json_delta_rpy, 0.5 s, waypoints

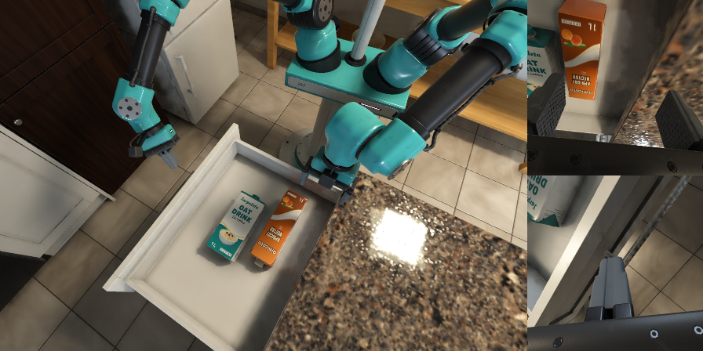R 716 -375 896, 31 56 -77, 61 -74 -30, 0. L 648 57 979, 22 -2 -97, 11 99 0, 94. Camera 931 27 1549, -39 -19 -90, -41 91 -1

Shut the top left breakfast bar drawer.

{"right": {"position": {"x": 30.5, "y": -27.8, "z": -46.3}, "rotation": {"roll": 6.8, "pitch": -17.0, "yaw": 9.9}}, "left": {"position": {"x": -35.4, "y": 50.3, "z": 21.0}, "rotation": {"roll": 0.1, "pitch": 0.3, "yaw": 0.0}}}
